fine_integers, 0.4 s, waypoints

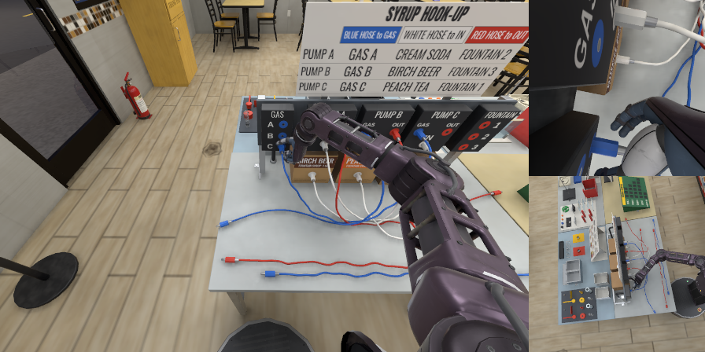R 631 -154 207, 60 61 -52, -29 -44 -85, 46, tips 12 11 104, 20 70 105, 5 71 105, -9 34 52, -18 33 47. Base. Head -9 49. Camera 129 -14 663, 65 -10 -75, -15 -99 0
63126,-15392,20660,-20421,7119,-5224,4629,1189,1113,10439,2050,6955,10484,513,7051,10469,-851,3404,5165,-1848,3302,4691,0,0,0,-1517,8484

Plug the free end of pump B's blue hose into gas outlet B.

62999,-15576,20778,-20418,7114,-5231,4305,1242,1091,10491,2033,6736,10537,524,6709,10484,-853,3465,5449,-1743,3317,4946,4,-10,-3,-1522,8471
